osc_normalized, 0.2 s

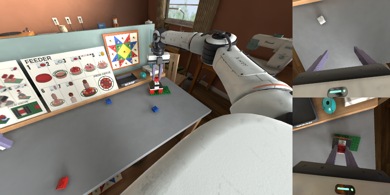R 576 -472 122, 0 0 -100, -48 -88 0, 30. L 537 298 164, 0 0 -100, -12 -99 0, 106. Base. Head -37 44. Camera 136 -50 510, 58 -44 -69, -60 -80 0

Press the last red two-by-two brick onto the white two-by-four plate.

[0.000, 0.000, -0.014, -0.006, 0.004, -0.007, 1.00, 0.000, 0.000, 0.000, 0.000, 0.000, 0.000, -0.65, 0.000, 0.000, 0.000, 0.000, 0.000]
